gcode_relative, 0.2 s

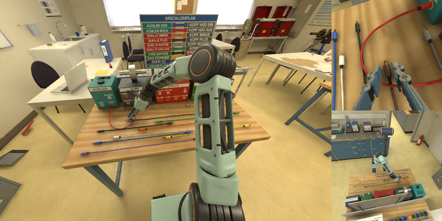R 544 274 37, 1 58 -82, 100 -2 0, 28. Base. Head -9 41. Camera 3 122 547, 74 -11 -66, -15 -99 0

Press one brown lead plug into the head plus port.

G91 G1 X0.0 Y0.1 Z-8.4
